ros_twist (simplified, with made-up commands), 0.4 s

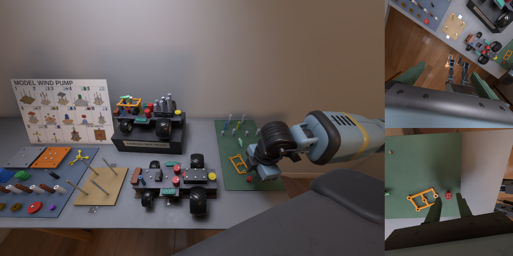R 332 -314 56, 0 0 -100, -99 17 0, 35. L 367 225 464, 0 0 -100, 0 -100 0, 110. Base. Head -20 45. Camera 190 -28 535, 67 -24 -71, -34 -94 0

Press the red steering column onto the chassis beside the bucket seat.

right_twist: {linear: {x: 0.004, y: 0.001, z: -0.041}, angular: {x: -0.02, y: 0.01, z: 0.02}}
right_gripper: {position: 0.035}
left_twist: {linear: {x: 0.000, y: 0.000, z: 0.000}, angular: {x: 0.00, y: 0.00, z: 0.00}}
left_gripper: {position: 0.110}
cmd_vel: {linear: {x: 0.000, y: 0.000}, angular: {z: 0.000}}
head: {pan: 0.00, tilt: 0.00}
